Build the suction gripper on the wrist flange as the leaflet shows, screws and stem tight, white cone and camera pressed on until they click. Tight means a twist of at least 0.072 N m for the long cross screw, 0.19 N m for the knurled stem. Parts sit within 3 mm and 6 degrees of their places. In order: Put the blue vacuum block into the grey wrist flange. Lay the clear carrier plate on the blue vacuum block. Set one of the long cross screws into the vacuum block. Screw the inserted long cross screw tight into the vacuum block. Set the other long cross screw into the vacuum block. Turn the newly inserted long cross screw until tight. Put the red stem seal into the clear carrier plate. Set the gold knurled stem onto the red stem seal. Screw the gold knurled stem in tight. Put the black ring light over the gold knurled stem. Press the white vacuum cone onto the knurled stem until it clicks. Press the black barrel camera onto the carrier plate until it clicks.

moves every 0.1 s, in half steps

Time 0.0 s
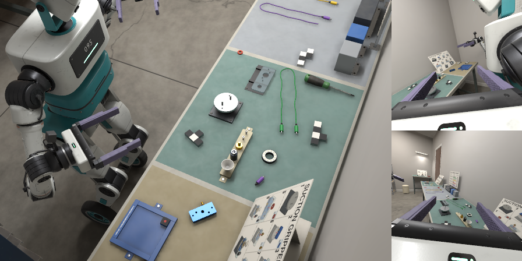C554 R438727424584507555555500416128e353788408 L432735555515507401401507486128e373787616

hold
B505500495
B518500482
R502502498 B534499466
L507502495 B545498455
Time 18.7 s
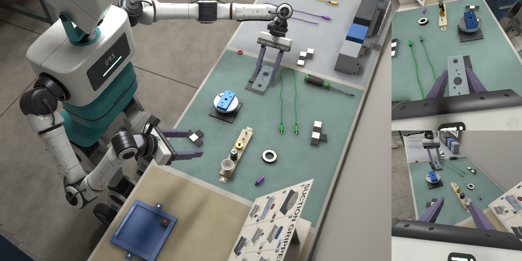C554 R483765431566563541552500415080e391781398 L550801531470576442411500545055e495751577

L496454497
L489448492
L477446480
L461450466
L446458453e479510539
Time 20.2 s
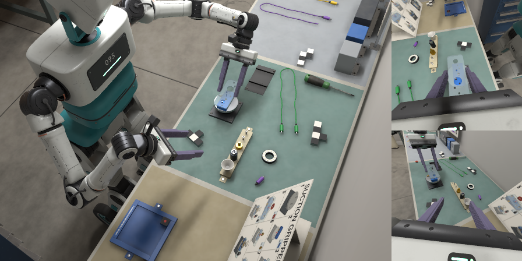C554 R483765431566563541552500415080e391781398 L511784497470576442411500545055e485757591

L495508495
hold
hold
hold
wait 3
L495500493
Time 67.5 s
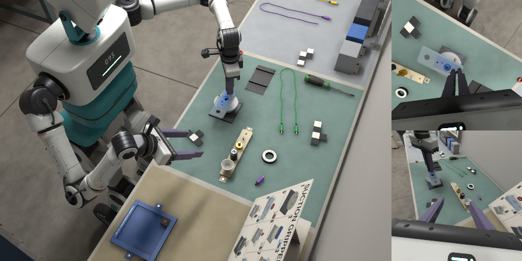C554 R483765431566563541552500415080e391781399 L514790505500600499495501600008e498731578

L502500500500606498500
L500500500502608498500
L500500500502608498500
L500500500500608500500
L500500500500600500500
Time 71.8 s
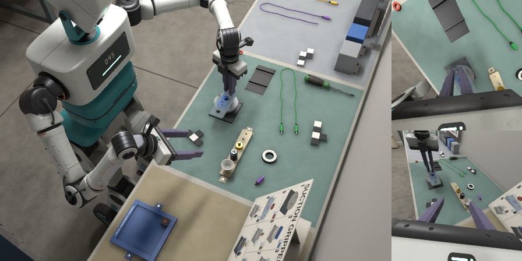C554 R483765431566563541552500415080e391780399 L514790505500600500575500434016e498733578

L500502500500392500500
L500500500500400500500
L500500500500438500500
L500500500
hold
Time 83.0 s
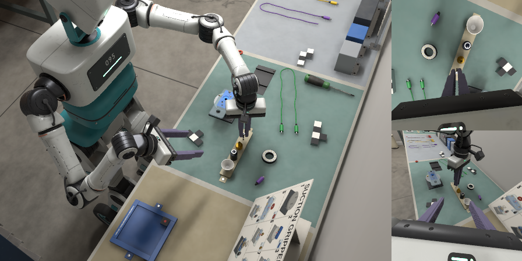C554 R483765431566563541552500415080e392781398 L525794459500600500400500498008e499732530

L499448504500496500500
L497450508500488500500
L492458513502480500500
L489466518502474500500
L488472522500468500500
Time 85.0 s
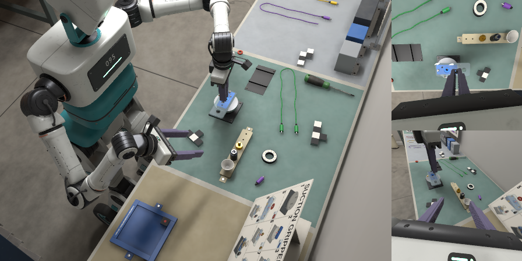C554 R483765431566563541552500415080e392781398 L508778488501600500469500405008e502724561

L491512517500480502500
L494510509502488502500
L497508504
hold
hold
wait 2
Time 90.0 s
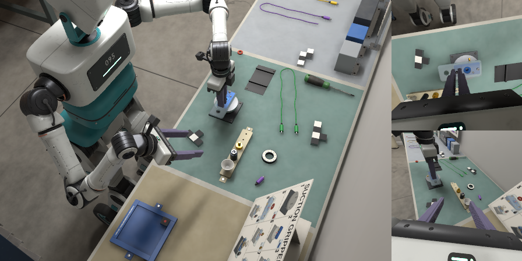C554 R483765431566563541552500415080e392781398 L507789490501600499553500585008e502729565

L500506500502602500500
L500506500502602500500
L500506500502596500500
L500506500500560500500e500494498
hold
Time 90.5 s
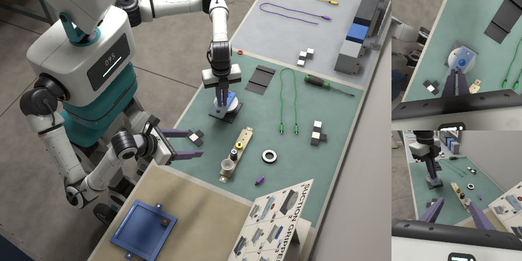C554 R483765431566563541552500415080e392781398 L507789490500600500599500517008e502729565

L500506500500504500500
hold
hold
L500506500500500500510
L500506500500500500508
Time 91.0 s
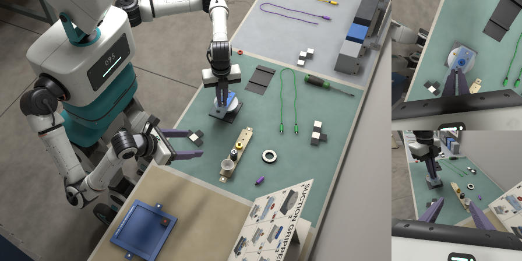C554 R483765431566563541552500415080e392781398 L507789490500600500599500515011e502728565

hold
hold
L502500500500492500500
L500500500500454500500
L500500500500412500500
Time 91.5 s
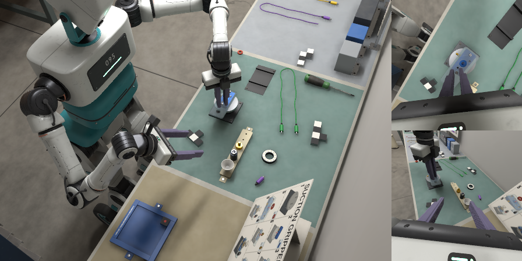C554 R483765431566563541552500415080e392781398 L507790490500600500592500539016e502729565

L500500500500396500500
L500500500500394500500
L500500498498392500500
L500500498498392500500
L500500500500392500500
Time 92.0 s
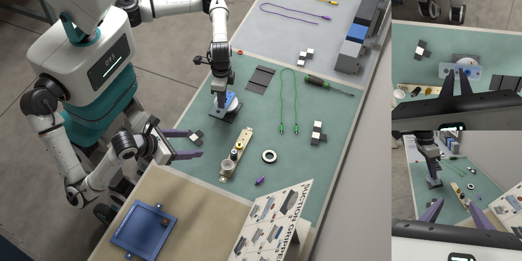C554 R483765431566563541552500415080e392781398 L507790490501600500513500599016e502730565

L500500502500392500500e500494498
L500500500498392500500
L500500500498392500500
L500500500498392502500
L500498500498392502500
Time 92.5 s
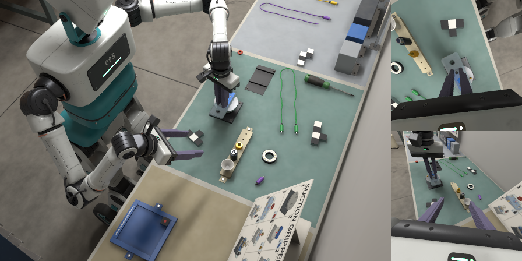C554 R483765431566563541552500415080e392781398 L507790490500600499421501561016e502729565

L500500500500392500500
L500500500500392500500e501494496
L500500500500394500500
L500498500498394500500
L500500500498392500500
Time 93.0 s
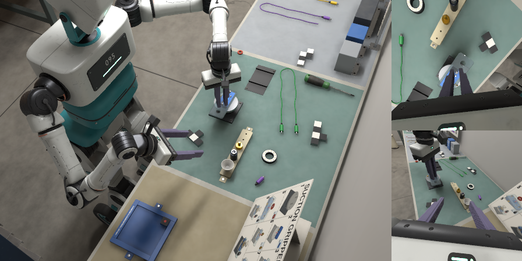C554 R483765431566563541552500415080e392781398 L507789490501600500407500463016e502729565

L500500500500392500500
L500500500500392500500
L500500500498392500500
L500500500498392500500e500496500
L500500500500392502500
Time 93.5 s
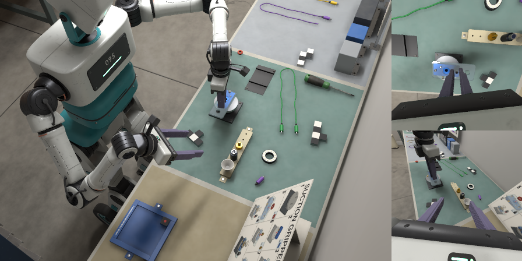C554 R483765431566563541552500415080e392781398 L507789490500600500486500401016e502729565

L500500500500392502500
L500500500500394500500
L500498500500394500500
L500498500500392500500
L500500500500392500500e500496500
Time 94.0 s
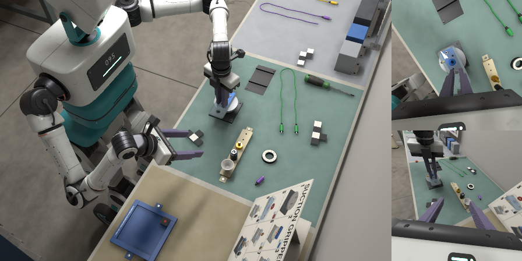C554 R483765431566563541552500415080e392781398 L507789490500600500578500438016e502730565

L500500500500400500500
L500500500500438500500
L500502500500480500500
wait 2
L500500500500500500484
hold
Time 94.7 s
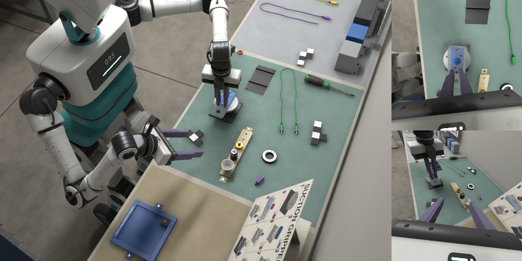C554 R483765431566563541552500415080e391781398 L507789490500600500596500471016e502729565

hold
hold
hold
hold
L500500500500508500500
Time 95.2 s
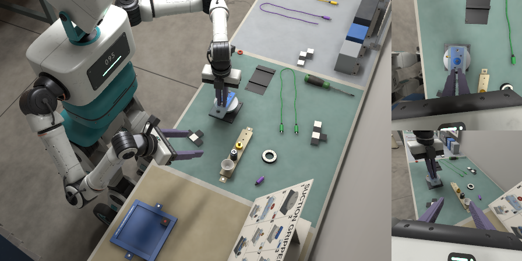C554 R483765431566563541552500415080e391781398 L507789490500600500596500470008e502729565

L500500500500546500500
L500500500500586500500
L500500500500604500500
L500500500500608500500
L500500500500608500500
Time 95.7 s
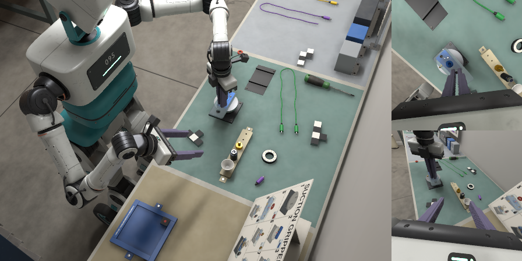C554 R483765431566563541552500415080e391781398 L507789490500600500540500408008e502730565

L498500500500606500500
Re500500498 L498498500500606498500e500492500
L498498500500608498500
L500498502502608500500
L500498502502606500500
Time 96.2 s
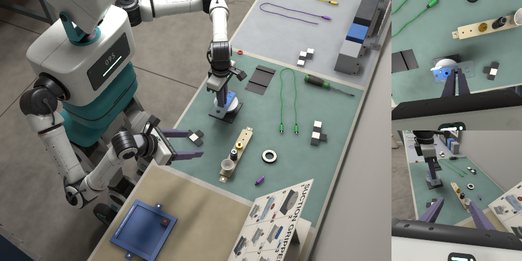C554 R483765431566563541552500415080e391781398 L507789490500600500441500419008e502729565

L500498502502606500500
L500498502502608500500
L500498502500608500500
L500498502500606500500
L500498502502606498500
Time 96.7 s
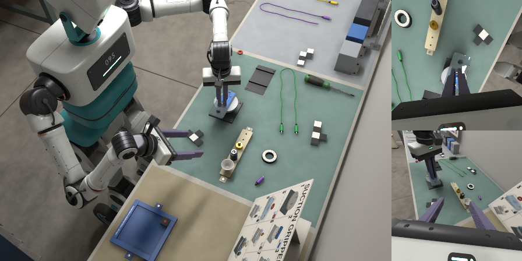C554 R483765431566563541552500415080e391781398 L507789490500600499400500509008e502730565

L500498502502608498500
Re500500498 L500498502502608500500e500492500
L500498502502606500500
L500498502502606500500
L500498502500608500500
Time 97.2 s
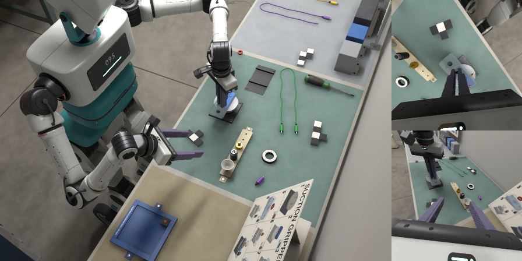C554 R483765431566563541552500415080e391781398 L507789490500600500457500590008e502729565

L500498502500608500500
L500498500502608498500
L500498500502606498500
L500498500502606500500
L500498500500608500500
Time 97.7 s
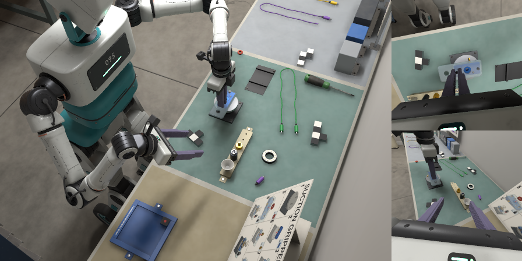C554 R483765431566563541552500415080e391781398 L507789490500600500556500583008e502729565

L500498500500608498500
Re500500498 L500498500500606498500e500492500
L500498500502600500500
L500498500502562500500
L500498500500520500500
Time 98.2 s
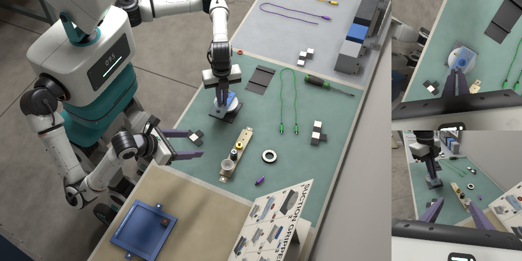C554 R483765431566563541552500415080e391781398 L507789490500600500598500518008e502729565

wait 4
L500496500
hold
hold
L500496500500500500510
L500496500500500500508
hold
hold
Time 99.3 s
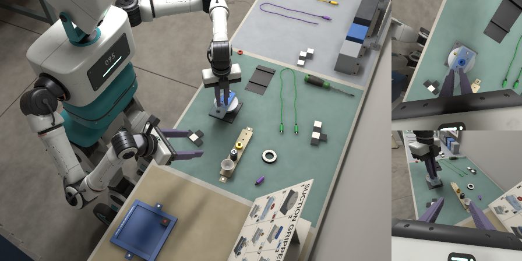C554 R483765431566563541552500415080e391781398 L507789490500600500598500518016e502729565

L498502500500476500500
L498502500500432500500
L500500500500402500500
L500500500500392500500
L500502500498392500500
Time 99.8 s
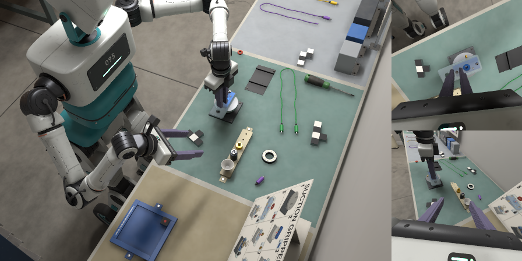C554 R483765431566563541552500415080e391781398 L507789490500600500558500581016e502729564

L500500500498392500500
L500500500500392502500e502492502
L500500500500392502500
L500500500500392500500
L500500500498392500500
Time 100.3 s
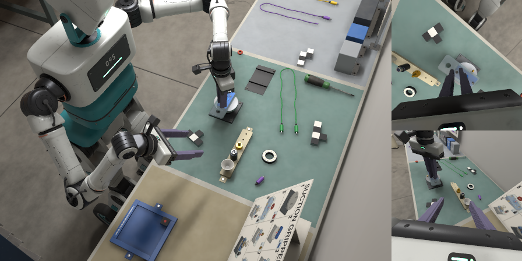C554 R483765431566563541552500415080e392781397 L507789490500600500459500591016e502728565

L500500500498394500500
L500500502500394500500
L500500500500392500500
L500500500498392500500
L500500500498392502500
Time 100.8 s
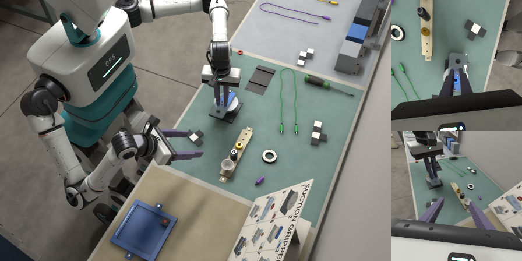C554 R483765431566563541552500415080e392781397 L507789490501600500401501511016e502729565

L500500500498392502500
L500500500500392500500e500494500
L500500500500392500500
L500500500500392500500
L500502500500392500500
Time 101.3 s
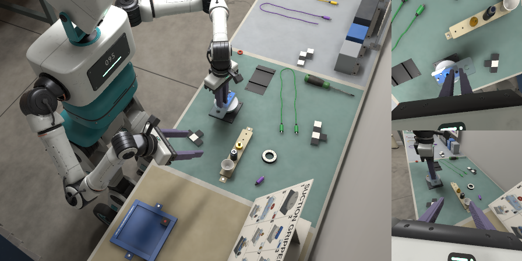C554 R483765431566563541552500415080e391781398 L507789490500600500441500419016e502729565

L500500500500394500500
L500500500498394500500
L500500500498392500500
L500500500500392500500e500494498
Re506502503 L500500500500392500500
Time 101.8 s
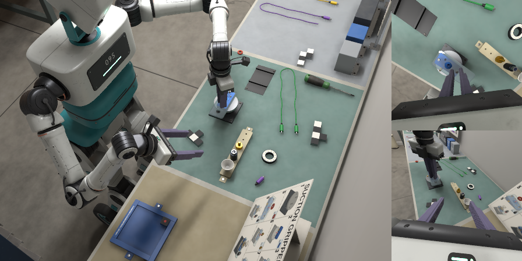C554 R483765431566563541552500415080e391780398 L507789490501600500539500408016e502729565

L500500500500392500500
L500500500500392502500
L500498500498392500500e500494500
L500500500500418500500
L500500500500462500500
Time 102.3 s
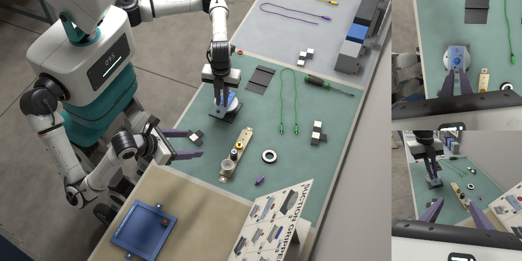C554 R483765431566563541552500415080e392781398 L507789490500600500596500473016e502729565

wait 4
L500502500
hold
hold
hold
L500500500500500500484
hold
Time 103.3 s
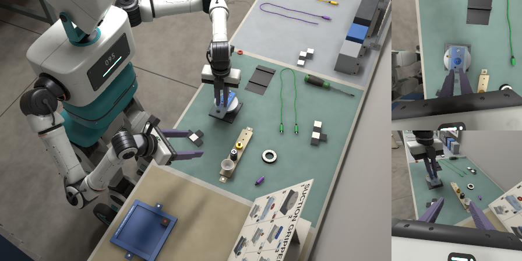C554 R483765431566563541552500415080e392781398 L507789490501600500596499474016e502729565

hold
hold
hold
hold
L500500500500524500500
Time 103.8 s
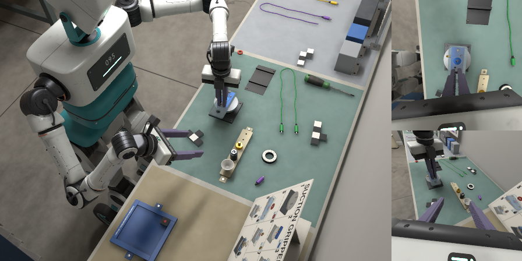C554 R483765431566563541552500415080e392781398 L507789490500600500596499471008e502729565

L500500500500568500500
L500500500500598500500
L500500500500606500500
L500500500502606500500
L500500500502608498500
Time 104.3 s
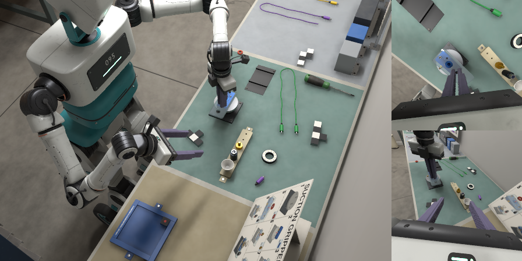C554 R483765431566563541552500415080e392781398 L507789490500600500533500406008e502730565

L500500500500608500500
L500500500500606500500e500496502
L500500502500606500500
L500500502500608500500
L500500502502608500500
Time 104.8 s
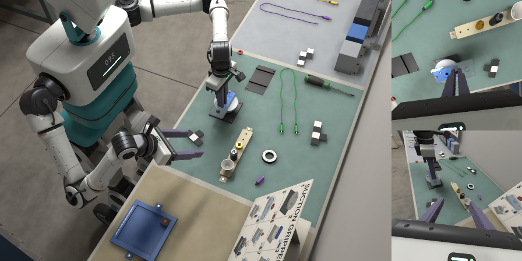C554 R483765431566563541552500415080e391781398 L507789490500600500435500424008e502729565

L500500502502608500500
L500500502500606500500
L500500502500606500500
L500500502502608498500
Re500500498 L500500502502608498500e500492498
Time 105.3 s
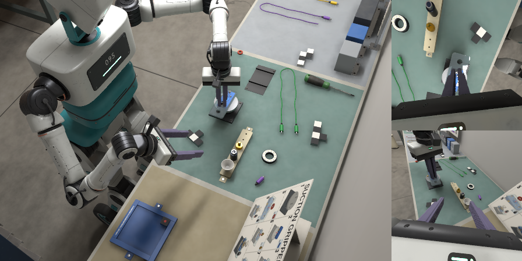C554 R483765431566563541552500415080e391781398 L507789490501600500401501517008e502730565

L500500502502606500500
L500500502502606500500
L500500502502608500500
L500500502502608500500
L500500502502608500500
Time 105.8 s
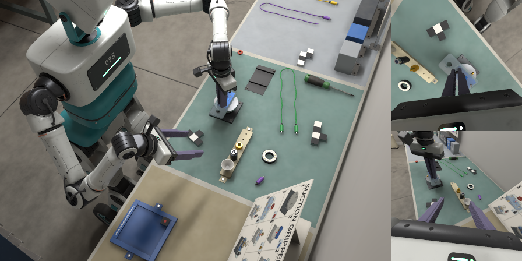C554 R483765431566563541552500415080e391781398 L507789490500600500465500594008e502729565

L500500502502606500500
L500500502502606500500
L500498500500608500500
L500498500500608498500
Re500500498 L500498500502606498500e500492500
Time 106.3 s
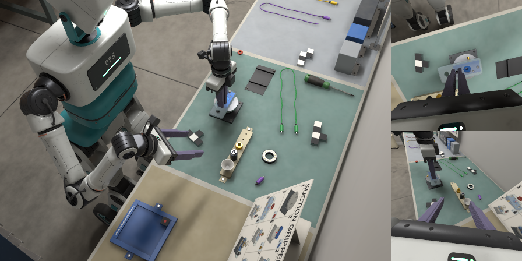C554 R483765431566563541552500415080e391781398 L507789490500600499562500578008e502730565

L500498500502606500500
L500498500502608500500
L500498500500584500500
L500498500500538498500
hold
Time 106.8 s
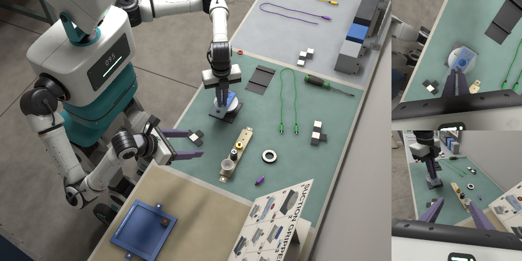C554 R483765431566563541552500415080e392781398 L507790490500600500598500521008e502729565

L500498500500500500500
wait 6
L500496500500500500510
L500496500500500500508
hold
hold
